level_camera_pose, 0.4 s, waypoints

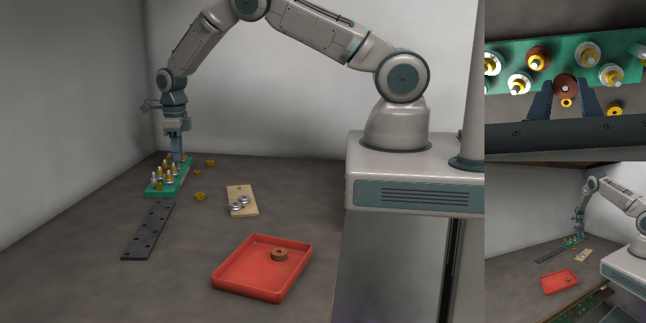R -203 390 1284, 0 100 1, 6 -1 100, 31. Base. Camera 1252, -1 31 95, 100 3 0
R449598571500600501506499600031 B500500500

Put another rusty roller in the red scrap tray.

R454584560500600500496500600000
